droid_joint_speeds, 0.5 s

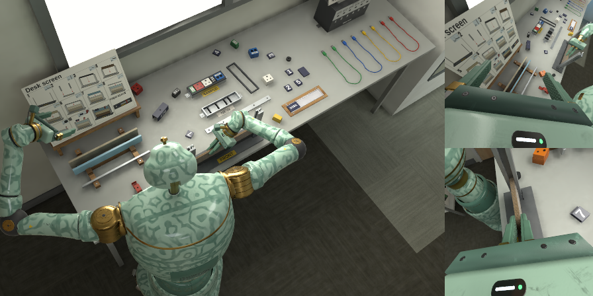R joints 52 73 -63 107 -84 77 -108, 380 -260 846, -17 69 -71, 97 23 -1, 9. L joints 83 72 -42 102 -93 89 -49, 518 309 1172, 45 -65 -61, -82 -57 0, 110. Torso joints 278. Base. Camera -452 144 2642, 41 -23 -88, -35 -93 8

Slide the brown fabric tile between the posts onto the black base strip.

[0.00, 0.00, 0.00, 0.00, 0.00, 0.00, 0.00, 0.78, 0.00, 0.00, 0.00, 0.00, 0.00, 0.00, 0.00, 0.00, 0.000, 0.000, 0.000, 0.000]
